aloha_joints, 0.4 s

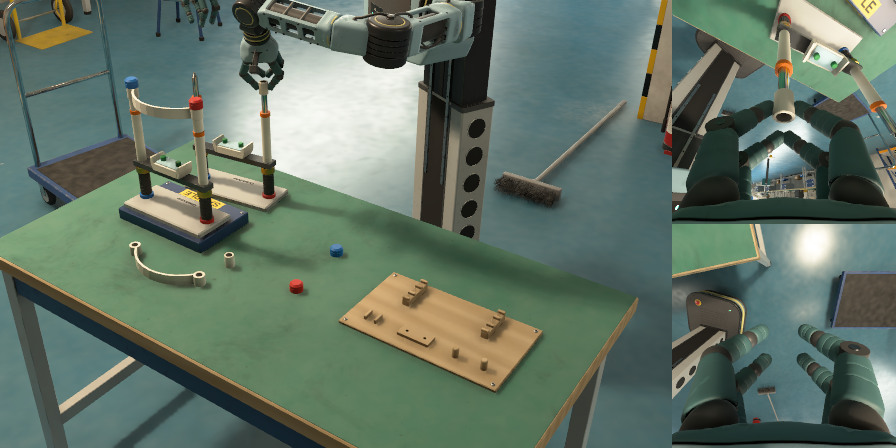R joints 115 84 -107 91 93 -98 80, 429 -500 1050, 0 0 -100, 29 -96 0, 29, tips 18 -23 131, 19 23 131, -19 23 131, -19 -22 131. L joints 92 27 -84 84 -66 87 23, 469 24 1060, -24 -35 -91, 83 -56 0, 15, tips 19 15 130, 19 -16 130, -19 -6 128, -19 5 127. Torso joints 726. Base. Camera 1188 1710 1787, -40 -75 -52, -88 47 0
[1.599, 0.479, -1.467, 1.457, -1.161, 1.520, 0.404, 0.14, 0.019, 0.015, 0.130, 0.019, -0.016, 0.130, -0.019, -0.006, 0.128, -0.019, 0.005, 0.127, 2.007, 1.468, -1.870, 1.590, 1.616, -1.702, 1.397, 0.26, 0.018, -0.023, 0.131, 0.019, 0.023, 0.131, -0.019, 0.023, 0.131, -0.019, -0.022, 0.131, 0.726, 0.000, 0.000, 0.000]

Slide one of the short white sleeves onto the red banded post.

[1.546, 0.487, -1.495, 1.471, -1.200, 1.466, 0.384, 0.00, 0.019, 0.001, 0.125, 0.019, 0.009, 0.119, -0.019, 0.007, 0.121, -0.019, -0.008, 0.120, 2.007, 1.467, -1.870, 1.588, 1.617, -1.702, 1.396, 0.26, 0.018, -0.023, 0.131, 0.019, 0.023, 0.131, -0.019, 0.023, 0.131, -0.019, -0.023, 0.131, 0.726, 0.000, 0.000, 0.000]
